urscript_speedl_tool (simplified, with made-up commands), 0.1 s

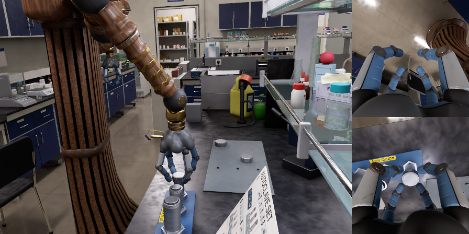R -11 498 971, 0 100 1, 88 0 47, 59, tips 0 -40 179, 39 0 178, 0 39 178, -40 0 179. L -483 323 2149, 0 100 0, 92 0 -38, 60, tips 0 40 179, 39 0 178, 0 -39 178, -39 0 178. Base. Camera 606, -1 27 96, 100 4 0

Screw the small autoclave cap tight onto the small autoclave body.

right: speedl(in_tool([-0.005, 0.002, 0.003, 0.00, 0.02, -1.89]), a=5)
right: rq_move(178)
right: set_thumb([0.000, 0.000, 0.000])
right: set_index([0.000, 0.000, 0.000])
right: set_middle([0.000, 0.000, 0.000])
right: set_ring([0.000, 0.000, 0.000])
left: speedl(in_tool([0.000, 0.000, 0.000, 0.00, 0.00, 0.00]), a=5)
left: rq_move(177)
left: set_thumb([0.000, 0.000, 0.000])
left: set_index([0.000, 0.000, 0.000])
left: set_middle([0.000, 0.000, 0.000])
left: set_ring([0.000, 0.000, 0.000])
set_base([0.000, 0.000, 0.00])
